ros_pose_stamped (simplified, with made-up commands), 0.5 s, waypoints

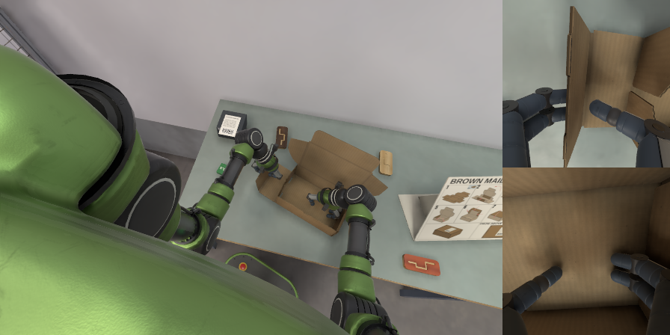R 480 -54 11, 1 0 -100, -1 -100 0, 59, tips 0 -38 137, 12 38 138, -12 38 138. L 481 203 55, 10 -3 -99, -2 -100 3, 17, tips 0 12 129, 12 -23 131, -12 -21 131. Base. Camera 83 35 926, 39 25 -89, 53 -85 0
right_pose: {position: {x: 0.4799, y: -0.0538, z: 0.0112}, orientation: {x: -1.000, y: 0.003, z: -0.003, w: 0.002}}
right_gripper: {position: 0.0588}
right_thumb: {thumb_x: 0.0000, thumb_y: -0.0384, thumb_z: 0.1372}
right_index: {index_x: 0.0115, index_y: 0.0376, index_z: 0.1382}
right_middle: {middle_x: -0.0115, middle_y: 0.0375, middle_z: 0.1381}
left_pose: {position: {x: 0.4806, y: 0.2027, z: 0.0547}, orientation: {x: 0.998, y: -0.007, z: 0.052, w: 0.015}}
left_gripper: {position: 0.0172}
left_thumb: {thumb_x: 0.0000, thumb_y: 0.0124, thumb_z: 0.1294}
left_index: {index_x: 0.0115, index_y: -0.0226, index_z: 0.1308}
left_middle: {middle_x: -0.0115, middle_y: -0.0212, middle_z: 0.1310}
base: {forward: 0.0000, left: 0.0000, turn_left: 0.000}

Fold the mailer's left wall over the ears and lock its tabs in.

right_pose: {position: {x: 0.4796, y: -0.0543, z: 0.0005}, orientation: {x: -1.000, y: 0.003, z: -0.002, w: 0.000}}
right_gripper: {position: 0.0665}
right_thumb: {thumb_x: 0.0000, thumb_y: -0.0435, thumb_z: 0.1381}
right_index: {index_x: 0.0115, index_y: 0.0385, index_z: 0.1391}
right_middle: {middle_x: -0.0115, middle_y: 0.0405, middle_z: 0.1401}
left_pose: {position: {x: 0.4822, y: 0.2010, z: 0.0669}, orientation: {x: 0.997, y: -0.008, z: 0.075, w: -0.004}}
left_gripper: {position: 0.0000}
left_thumb: {thumb_x: 0.0000, thumb_y: -0.0013, thumb_z: 0.1218}
left_index: {index_x: 0.0115, index_y: -0.0127, index_z: 0.1268}
left_middle: {middle_x: -0.0115, middle_y: -0.0112, middle_z: 0.1270}
base: {forward: 0.0000, left: -0.0002, turn_left: -0.001}
